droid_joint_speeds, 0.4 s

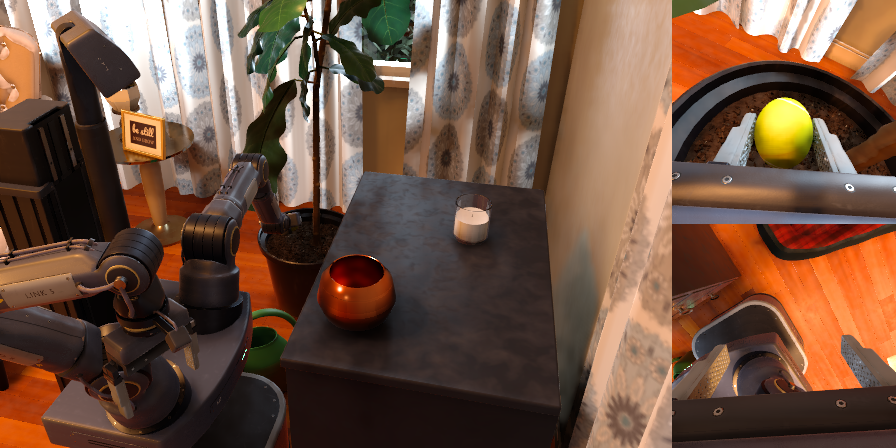R joints -29 -28 -14 110 -26 103 38, 219 -310 812, 0 0 -100, -42 -91 0, 110. L joints 96 70 5 60 -1 -30 15, 16 888 331, -5 86 -50, 95 20 25, 54. Torso joints 161. Camera 633 -862 1494, -21 82 -54, 97 24 -1

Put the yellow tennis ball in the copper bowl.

[0.00, 0.00, 0.00, 0.00, 0.00, 0.00, 0.00, 0.00, -0.19, -0.68, -0.19, 1.08, 0.03, -0.18, -0.27, 0.57, 0.000]
